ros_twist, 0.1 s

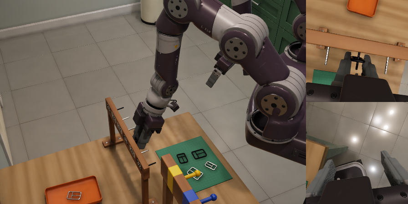R 360 -234 127, 37 -5 -93, -13 -99 0, 94. L 430 250 164, 23 30 -93, 80 -60 1, 25. Base. Camera -24 962 1043, 37 -66 -65, -87 -49 0

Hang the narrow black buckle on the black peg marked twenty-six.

right_twist: {linear: {x: 0.000, y: 0.000, z: 0.000}, angular: {x: 0.00, y: 0.00, z: 0.00}}
right_gripper: {position: 0.094}
left_twist: {linear: {x: -0.017, y: -0.009, z: 0.009}, angular: {x: 0.00, y: 0.00, z: 0.00}}
left_gripper: {position: 0.014}
cmd_vel: {linear: {x: 0.000, y: 0.000}, angular: {z: 0.00}}
